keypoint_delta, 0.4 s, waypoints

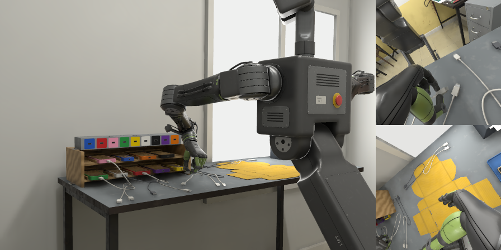R 461 33 1801, -72 42 -55, -5 77 64, 96, tips 15 -12 123, 21 106 124, 4 106 125, -13 107 122, -28 104 102. L 12 265 1442, -16 98 -12, -59 1 81, 2, tips 19 -33 106, 18 -56 108, 6 -45 63, -10 -43 56, -22 -42 51. Base. Camera 303, 0 5 100, 100 -1 0

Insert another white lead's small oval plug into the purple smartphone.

R500499501 L488498490499500520477500520t500496497i502508495m500500501r500500500l501501501 B500500500
